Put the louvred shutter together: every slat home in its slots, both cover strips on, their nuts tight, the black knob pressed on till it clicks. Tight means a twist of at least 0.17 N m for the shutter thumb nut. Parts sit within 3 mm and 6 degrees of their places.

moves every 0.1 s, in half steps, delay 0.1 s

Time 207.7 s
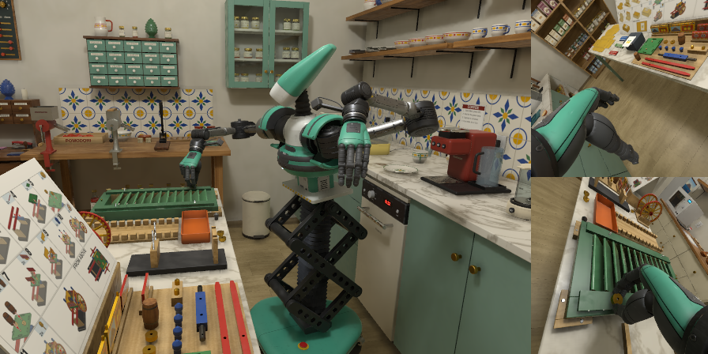C515 R421608637500600499470499404014t510533624i523561625m507562625r490543556l478541551e465563735 L544557481500600500522500598096t515512623i521394624m504394625r487393622l472396602e619528553

R500500500500498500500t518537482i498483493
hold
hold
hold
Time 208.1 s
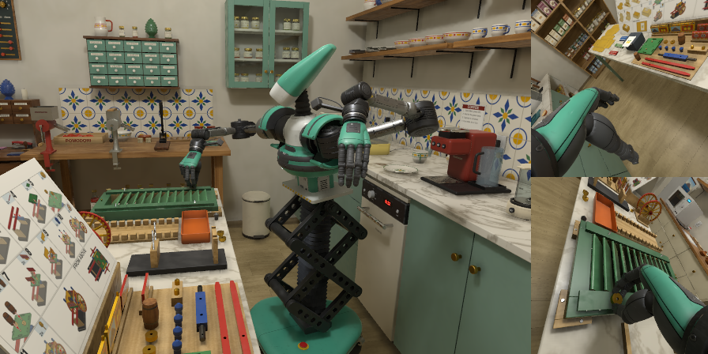C515 R420608637500600499471499404014t512533624i524561625m507562625r490543556l478541551e465563735 L544557481500600500522500598096t515512623i521394624m504394625r487393622l472396602e619528553

hold
R503498499t513529488i497486495m499486494
Rt505510497i499495498m500495498
R503496499t500499500i500501500m500501500
R503492499t500499500
R503472499t501499500i500502500m500501500
R504454493t502499500i500502500m500502500
